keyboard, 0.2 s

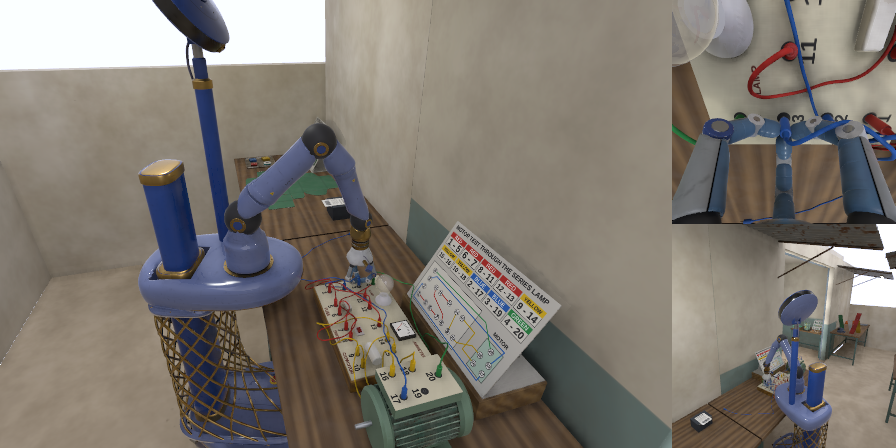R 87 839 1102, 0 100 0, -97 0 23, 6, tips 0 -13 133, 9 10 133, -6 4 130. Base. Camera 909, 0 48 88, 100 -1 0

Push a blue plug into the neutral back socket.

> w2 x6
